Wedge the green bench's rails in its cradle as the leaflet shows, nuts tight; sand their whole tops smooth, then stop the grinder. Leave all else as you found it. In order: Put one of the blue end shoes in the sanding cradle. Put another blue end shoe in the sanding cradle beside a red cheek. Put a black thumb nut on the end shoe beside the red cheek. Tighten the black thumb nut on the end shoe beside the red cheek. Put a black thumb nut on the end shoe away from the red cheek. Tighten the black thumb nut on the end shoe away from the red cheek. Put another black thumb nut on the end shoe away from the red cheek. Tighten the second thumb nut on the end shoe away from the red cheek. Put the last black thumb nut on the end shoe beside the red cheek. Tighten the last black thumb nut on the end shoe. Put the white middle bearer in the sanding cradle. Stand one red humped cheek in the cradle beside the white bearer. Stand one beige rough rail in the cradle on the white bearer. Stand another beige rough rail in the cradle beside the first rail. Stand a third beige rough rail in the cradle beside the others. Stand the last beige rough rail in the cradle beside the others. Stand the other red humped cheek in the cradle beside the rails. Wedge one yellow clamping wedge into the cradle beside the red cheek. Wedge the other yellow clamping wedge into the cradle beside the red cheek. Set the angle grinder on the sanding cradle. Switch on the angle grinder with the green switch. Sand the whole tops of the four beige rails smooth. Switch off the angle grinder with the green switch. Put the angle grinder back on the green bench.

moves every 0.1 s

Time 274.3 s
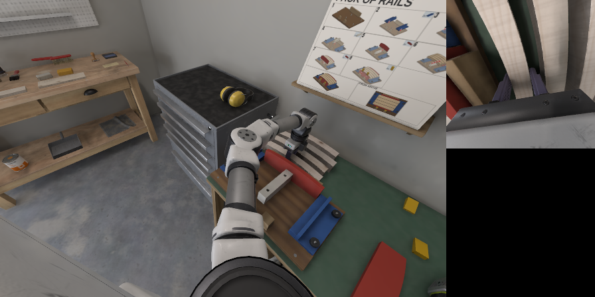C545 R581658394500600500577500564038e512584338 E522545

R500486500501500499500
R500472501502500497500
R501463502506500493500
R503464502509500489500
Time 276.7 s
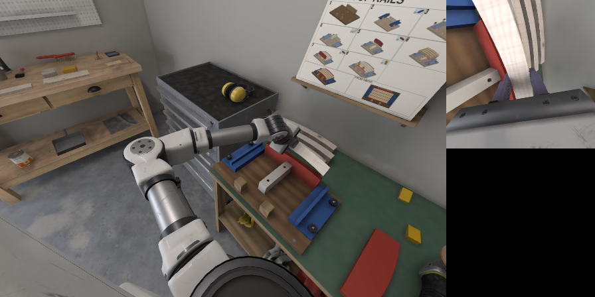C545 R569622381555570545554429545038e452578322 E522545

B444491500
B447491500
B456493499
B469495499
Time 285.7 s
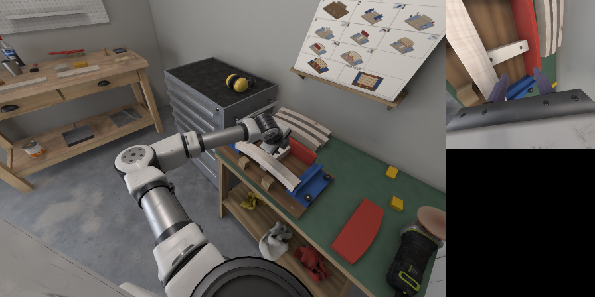C545 R560625381551576541559435548053e448582318 E522545

hold
hold
hold
hold
R500501501
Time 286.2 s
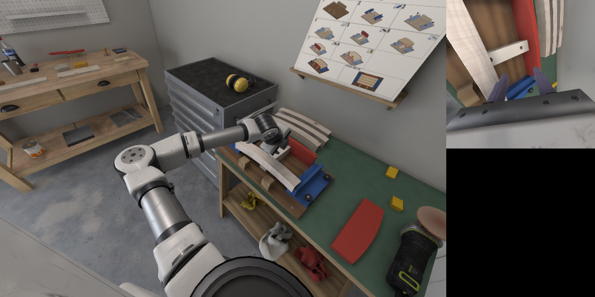C545 R560625381551576541558435548053e448582318 E522545

R500502501
hold
hold
hold
B504501500
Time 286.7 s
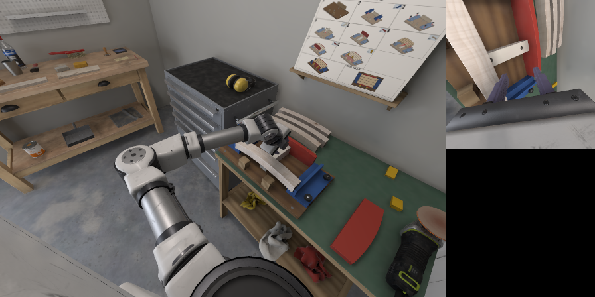C545 R560625381551576542558434548053e448582319 E522545

B515502500
B530505500
B543507500
B552509500
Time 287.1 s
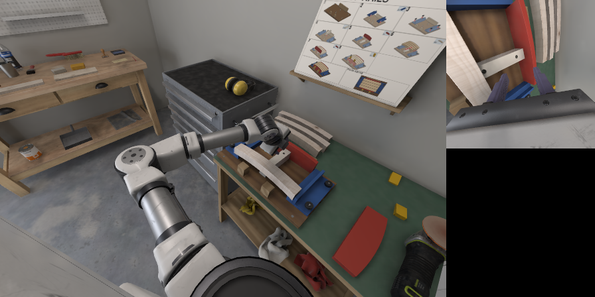C544 R560625381551575542558434548053e449582322 E522545

B556509500
B555509500
B549508500
B538507500
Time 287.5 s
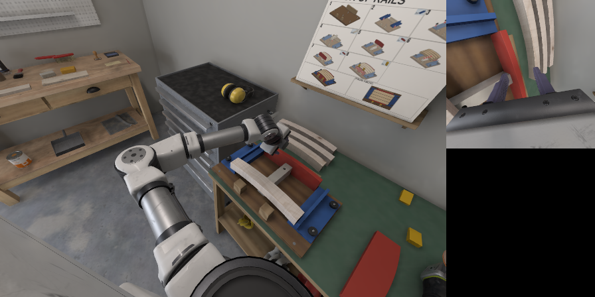C545 R560625381551576541558435548053e448582318 E522545

B524504500
hold
hold
hold
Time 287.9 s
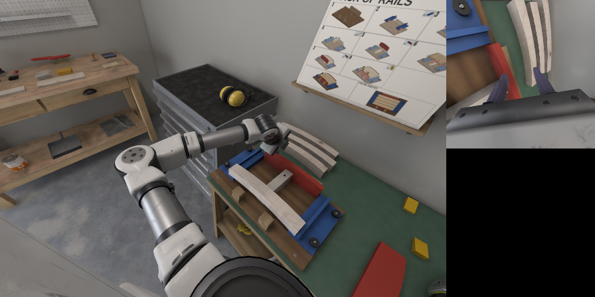C545 R560625381551576541558435548053e448582318 E522545

hold
hold
hold
hold
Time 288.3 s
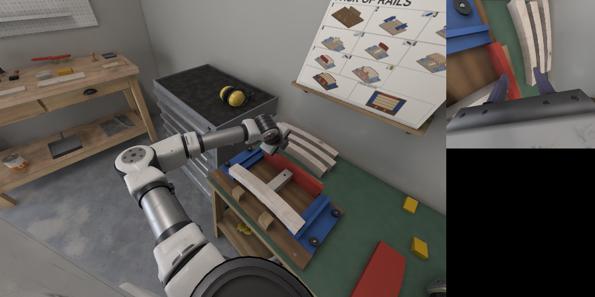C545 R560625381551576542558434548053e448582318 E522545

R502488502499500501500
R506480505498500502500
R516494513496500505500
R525517520493500508500
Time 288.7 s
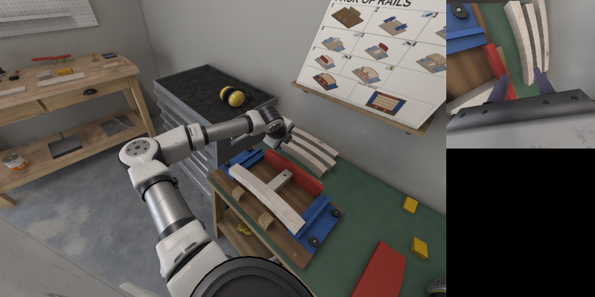C544 R563621384548579539561438550053e453578323 E522545

R529528524492500510500
R529529524492500511500
R529527523492500511500
R529527523491500510500
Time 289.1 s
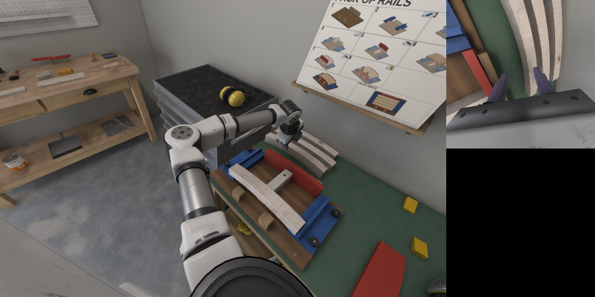C545 R575632393536588530568453556053e476577334 E522545

R528528523491500510500
R527528522492499510500
R522527518494499508500
R516525513496500506500
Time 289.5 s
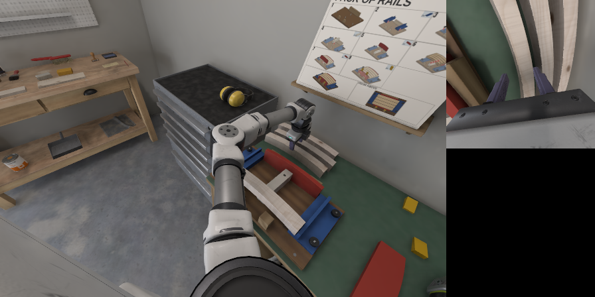C545 R588645403522596517574473562053e503581338 E522545

R507516507
R502505502
hold
hold
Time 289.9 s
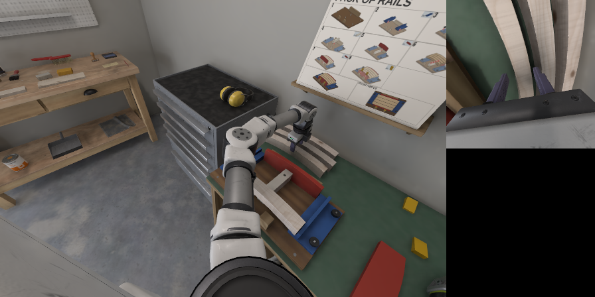C544 R590649405519597515575475562053e509583338 E522545

hold
hold
hold
R500499499
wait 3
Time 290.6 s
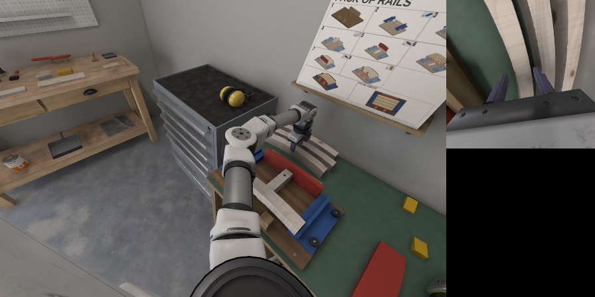C545 R590649404519597515575475562053e509583338 E522545

R502511502
R504521504
R505522503
R503516502
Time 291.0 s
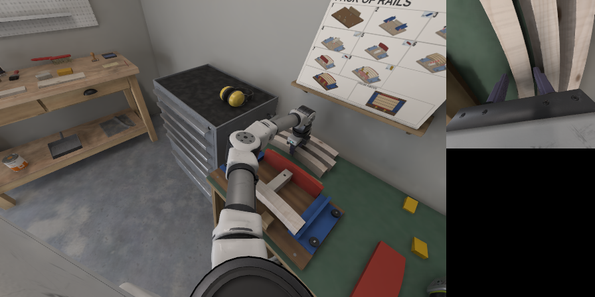C545 R591655405519597515575475562053e512587337 E522545

R498509499
R493504495
R489500491498500503500
R485500488495500506500
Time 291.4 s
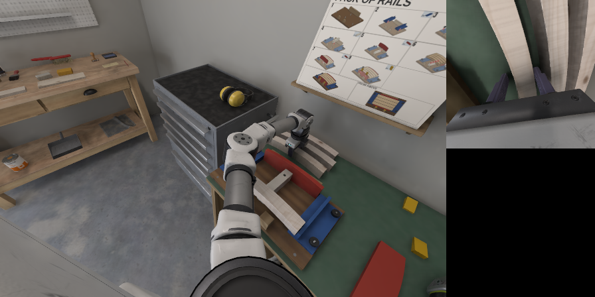C545 R589657404518597515575477562053e510587337 E522545

R484500486492500509500
R482500486491500511500
R485500487492500509500
R488500490494500507500
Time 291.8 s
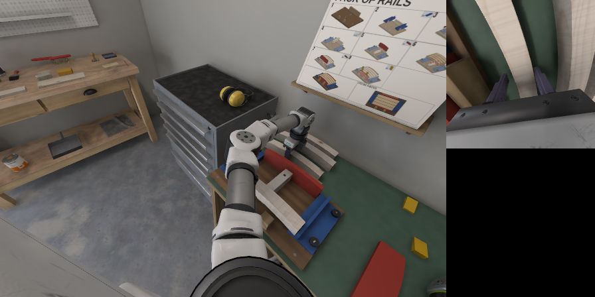C545 R583657399506600504577493563053e512585337 E522545

R494500495496500504500
hold
R500500500
R500500500500500500460
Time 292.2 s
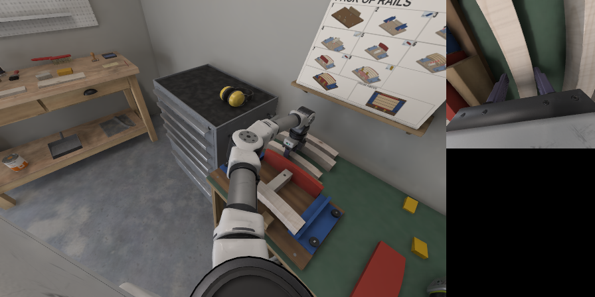C545 R580657397501600500577499564053e513585337 E522545

R500500500500500500460
R500500500500500500460
R500500500500500500460
R500500500500500500462
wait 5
